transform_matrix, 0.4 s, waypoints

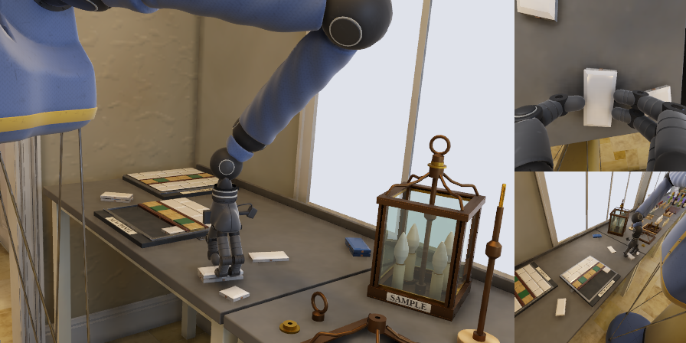R 299 -450 20, 0 0 -100, -57 -82 0, 42, tips 0 -35 160, 15 29 160, -15 29 160. Base. Camera -726 -1179 553, 83 52 -22, 54 -84 6
matrix: 0.823 -0.567 -0.001 0.299 -0.567 -0.823 0.004 -0.450 -0.003 -0.002 -1.000 0.020; gripper: 0.042; thumb: 0.000 -0.035 0.160; index: 0.015 0.029 0.160; middle: -0.015 0.029 0.160
base: 0.000 0.000 0.000

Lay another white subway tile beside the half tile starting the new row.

matrix: 0.827 -0.562 -0.001 0.299 -0.562 -0.827 0.009 -0.449 -0.006 -0.007 -1.000 0.030; gripper: 0.027; thumb: 0.000 -0.029 0.157; index: 0.015 0.025 0.158; middle: -0.015 0.025 0.158
